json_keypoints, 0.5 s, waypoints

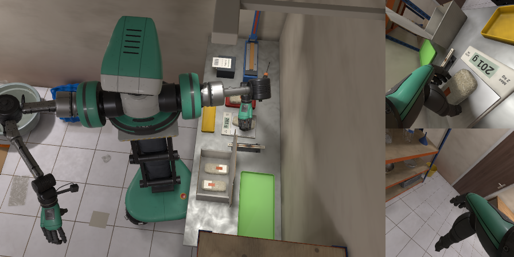R 453 -335 365, 0 0 -100, 100 0 0, 96, tips 15 -12 123, 21 106 124, 4 106 125, -13 107 122, -28 104 102. L -109 518 48, 12 22 -97, -92 39 -2, 69, tips 15 -4 125, 21 -88 125, 4 -88 125, -12 -88 121, -28 -89 109. Base. Camera 805 138 1687, -48 5 -87, 10 99 0
{"right": {"points": [453.5, -334.7, 485.2, 395.4, -334.6, 365.2, 511.4, -334.6, 365.2], "thumb": [14.9, -12.0, 123.1], "index": [21.1, 105.6, 124.2], "middle": [3.9, 106.3, 125.3], "ring": [-12.6, 106.7, 121.6], "little": [-28.2, 104.4, 102.2]}, "left": {"points": [-123.0, 491.4, 163.6, -149.6, 535.7, 46.5, -67.9, 500.7, 48.5], "thumb": [15.1, -4.1, 124.5], "index": [21.2, -87.8, 125.3], "middle": [3.9, -88.2, 125.1], "ring": [-12.5, -88.1, 121.3], "little": [-27.5, -89.5, 109.0]}, "base": [0.0, 0.0, 0.000]}

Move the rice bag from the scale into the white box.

{"right": {"points": [453.7, -334.6, 485.1, 395.7, -334.6, 365.1, 511.7, -334.6, 365.1]}, "left": {"points": [-123.1, 491.5, 160.3, -141.8, 532.3, 43.4, -75.7, 504.0, 45.1], "thumb": [15.2, -12.0, 124.5], "index": [21.2, -77.8, 125.3], "middle": [4.0, -78.2, 125.2], "ring": [-12.5, -78.3, 121.3], "little": [-27.4, -79.0, 109.2]}}
